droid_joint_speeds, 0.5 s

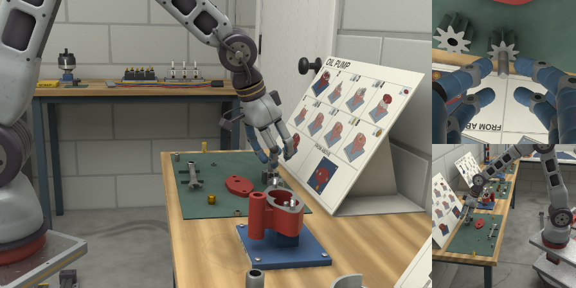R joints 52 15 115 12 26 -113, 687 -429 63, 32 -26 -91, 63 78 0, 21, tips 18 -19 147, 18 18 147, -18 18 147, -18 -18 147. Torso joints 231. Camera -215 -723 343, 87 42 -26, 44 -90 2

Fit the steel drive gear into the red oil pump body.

[0.00, 0.01, -0.02, -0.01, 0.01, 0.01, 0.90, 0.000, 0.008, 0.000, 0.000, -0.009, 0.000, 0.000, -0.009, 0.000, 0.000, 0.009, 0.000, 0.000]
